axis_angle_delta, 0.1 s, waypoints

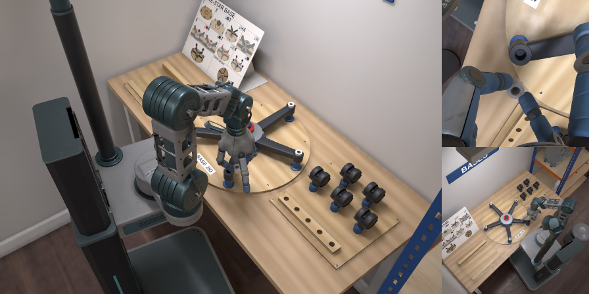R 301 -51 128, 1 -1 -100, 99 -13 1, 18, tips 0 -18 157, 99 0 155, 0 20 157, -98 0 155. Base. Camera -82 -820 1130, 27 63 -73, 91 -41 -1

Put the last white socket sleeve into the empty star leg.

position: -1.2 2.6 -0.8; rotation: 0.85 0.52 0.07 0.7; gripper: 0.3; thumb: 0.0 0.7 -0.3; index: 0.0 0.0 0.0; middle: 0.0 -1.1 -0.5; ring: -0.1 0.0 -0.1
base: 0.0 0.0 0.0
